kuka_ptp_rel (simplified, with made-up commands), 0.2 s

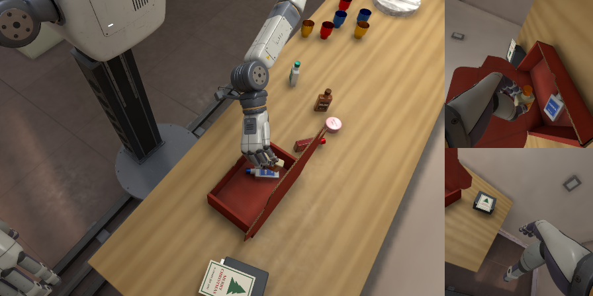R joints 2 140 -39 122 -22 7 149, 408 -473 313, 0 0 -100, 100 0 0, 96, tips 15 -12 123, 21 106 124, 4 106 125, -13 107 122, -28 104 102. L joints 71 33 -98 108 26 -48 17, 550 23 132, 51 17 -84, -33 94 0, 16, tips 16 -29 125, 21 -60 126, 4 -60 126, -12 -56 122, -27 -55 110. Torso joints 738. Base. Camera 705 -334 823, -33 39 -86, 76 65 0

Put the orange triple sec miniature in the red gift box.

L: PTP_REL {A1 -0.50, A2 -3.43, A3 -0.54, A4 -3.74, A5 -3.05, A6 2.52, A7 -2.57}
L: GRIP(0.9)
